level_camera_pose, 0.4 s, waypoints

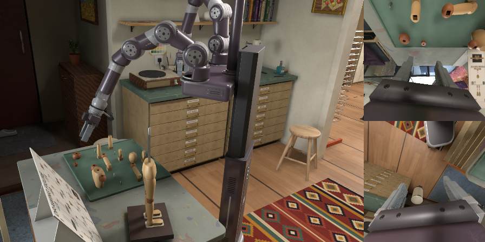R 25 440 1836, 0 100 0, -38 0 -92, 94. L -442 648 1305, -40 87 -30, 43 -12 -90, 56. Base. Camera 799, 2 39 92, 100 -4 0
R506610709500600500462500408094 L390662576460587470543488410056 B500500500

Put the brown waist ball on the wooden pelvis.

L374682588443579477537500407056
